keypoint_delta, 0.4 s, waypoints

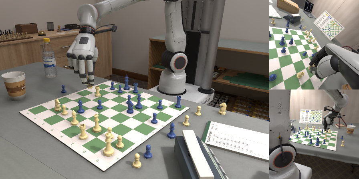R -185 320 875, 0 100 0, -7 0 -100, 2, tips 22 54 176, 33 76 178, 9 79 178, -14 58 84, -30 58 76. Base. Camera 415, 1 38 92, 100 -2 0

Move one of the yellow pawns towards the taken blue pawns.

R431506519499500497500500506t500505499i499496499m500496498r500502496l500501498 B500500500
